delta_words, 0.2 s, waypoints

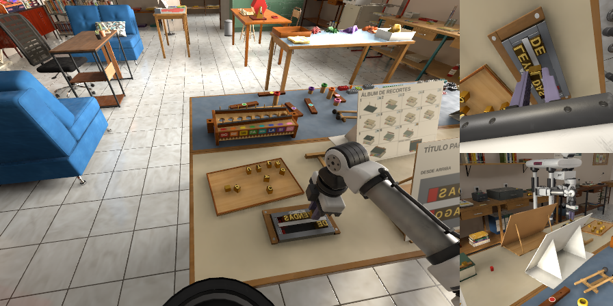R 251 521 300, 0 100 1, -4 1 -100, 20. Base. Head -8 43. Camera 601, 0 69 73, 100 0 0

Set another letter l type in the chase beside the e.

R right 4 down 3 near 14 ccw 9 close 20 B500500500
